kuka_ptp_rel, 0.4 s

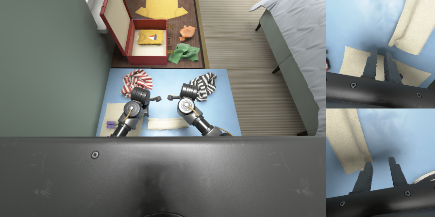R joints 13 1 -40 88 54 -101 70, 435 -122 869, 1 0 -100, 100 10 1, 32. L joints 6 -2 -27 93 7 -99 114, 417 102 865, 0 0 -100, -100 -8 0, 15. Torso joints 945. Base. Head 0 66. Camera 111 -2 1617, 40 0 -91, 0 -100 0

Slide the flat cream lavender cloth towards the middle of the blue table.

R: PTP_REL {A1 -0.82, A2 0.74, A3 -7.41, A4 2.39, A5 1.90, A6 -1.12, A7 6.74}
R: GRIP(65.5)
L: PTP_REL {A1 -5.23, A2 2.73, A3 4.75, A4 5.71, A5 -0.97, A6 -0.13, A7 -5.99}
L: GRIP(64.9)
